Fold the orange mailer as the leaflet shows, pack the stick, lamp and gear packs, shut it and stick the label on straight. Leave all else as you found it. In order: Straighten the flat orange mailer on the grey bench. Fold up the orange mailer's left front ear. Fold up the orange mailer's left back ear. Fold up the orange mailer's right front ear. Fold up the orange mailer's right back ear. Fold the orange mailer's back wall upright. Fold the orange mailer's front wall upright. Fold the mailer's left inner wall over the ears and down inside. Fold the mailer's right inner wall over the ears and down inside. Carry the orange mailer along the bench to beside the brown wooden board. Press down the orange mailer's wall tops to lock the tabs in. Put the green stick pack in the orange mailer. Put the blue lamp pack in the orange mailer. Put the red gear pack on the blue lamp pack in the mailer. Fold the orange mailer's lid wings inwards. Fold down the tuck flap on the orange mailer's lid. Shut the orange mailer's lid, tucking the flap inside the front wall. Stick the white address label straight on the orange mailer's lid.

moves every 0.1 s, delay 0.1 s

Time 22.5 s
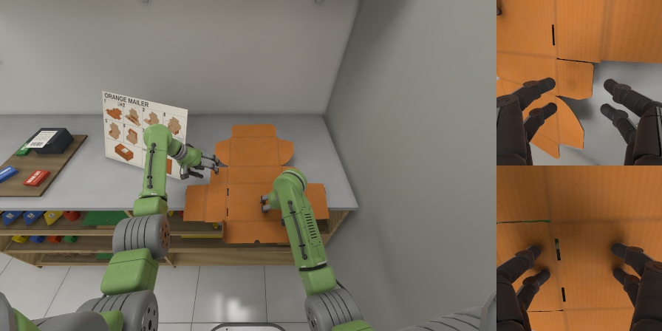C548 R531682356500595530400500500090t518444647i518550647m482556647r482448647e546640264 L462664388548585522412546513059t518538646i518462646m482462646r482537647e444618299 E500548

Ri500516498r500487498
Rt500499500r500495499
Ri500498500m500501500r500506501
Ri500492501r500509501 L501501501
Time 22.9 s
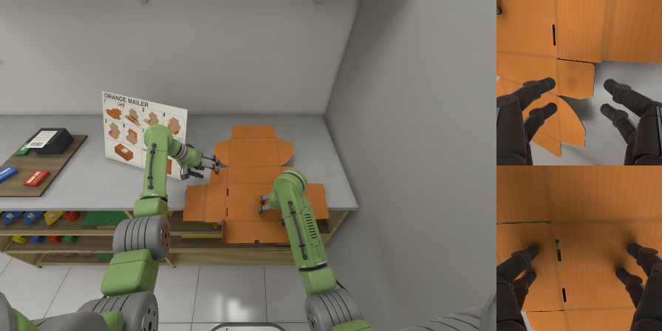C548 R531682356500595530400500500109t518442646i518567645m482557647r482432645e546641264 L462664388547585522412545513059t518538646i518462646m482462646r482537647e444618298 E500548

Ri500492501r500508501
hold
Ri500496501
Ri500496501
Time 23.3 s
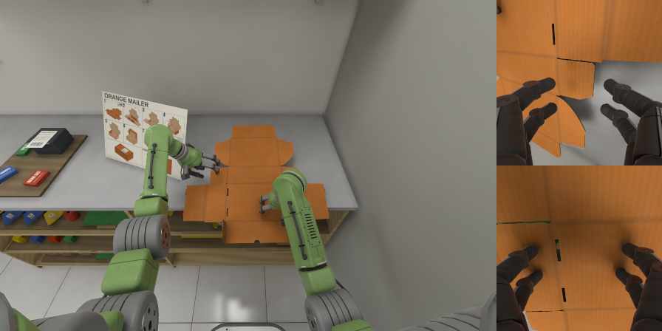C548 R531682356500595530400500500104t518441646i518561646m482557647r482441646e546641264 L463665389547585522412545513059t518538646i518462646m482462646r482537647e444618299 E500548

Rt501501501i500496501
Ri500495501m500502500 L503507502499499500500
Rt501501500 L507516504498498500500
Ri500495501r500501501 L512520504
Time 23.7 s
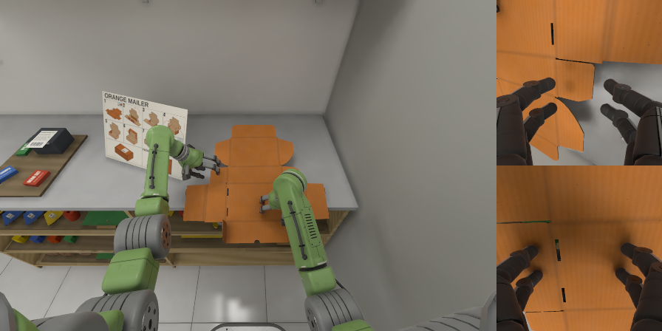C548 R531682356500595530400500500102t518441647i518560646m482557647r482441646e546641264 L464667389547586522412546511059t518538646i518462646m482462646r482537647e444619299 E500548

Rt501502500m500503500r500502501 L517518505
Ri500495501 L521508502500499502500
Rm500502499 L525495499500499505500
R501507500495500500500i500494501 L522483496501498509500
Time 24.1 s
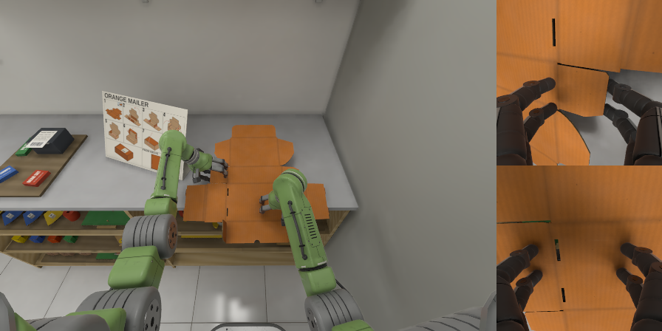C548 R531682356500595530400500500101t519442647i518559646m482559647r482441646e546641264 L471672390545587521411544510061t518540647i518462646m482462646r482538647e447620300 E500548

R501507501490500500500t499501500 L519477494500497513500
R501506503486500500500m500500501r500506501 L519478494499496516500t500494500
R502506503484500500500i500498501m500499501 L520484496499496516500t500494500
R502506502485500500500t500499500r500507501 L520496503496497513500
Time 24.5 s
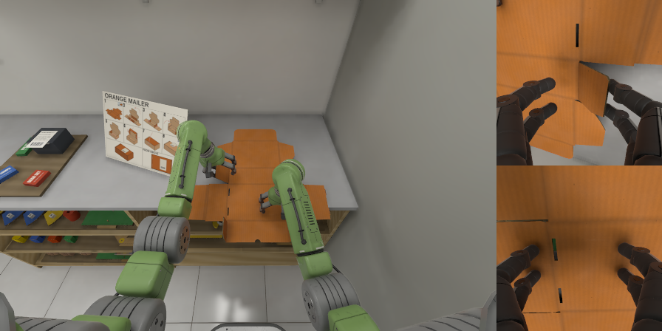C548 R530682357500599513400500500098t518443647i518557646m482561646r482439646e544635275 L479663388522595523403522505059t518538647i518462646m482462646r482539647e457617298 E500548

R501506501488500499500i500498501m500497500r500507501 L521508511492498510500t500499500
R501506500492500499500r500507501 L524514512491498508500
Rm500497500r500507501 L528515510492499507500
Rm500497500 L531514505495500507500t500501500
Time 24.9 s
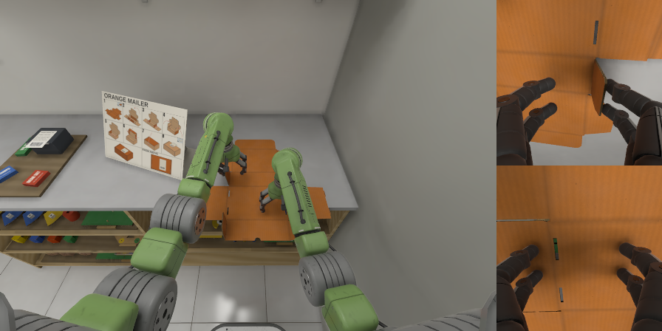C548 R531682357500600501400500500100t519442647i518558646m482559646r482441646e544631281 L489669392509599511400509501059t518537647i518462646m482462646r482538647e467607309 E500548

Rr500506502 L533513501499500507500
Rm500498501 L528516498501500505500
Ri500497501m500500501 L521518499501500503500
Rm500501500 L515518500
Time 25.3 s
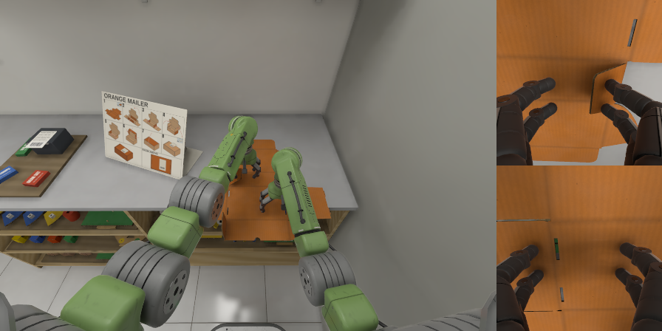C548 R530681357500600501400500500101t519442647i518558647m482557647r482442647e543631281 L501676392500599510400500501061t518539647i518462646m482462646r482538647e476602314 E500548

Rm500501500 L510516500t500498500
L505511499
Lt500497500
hold
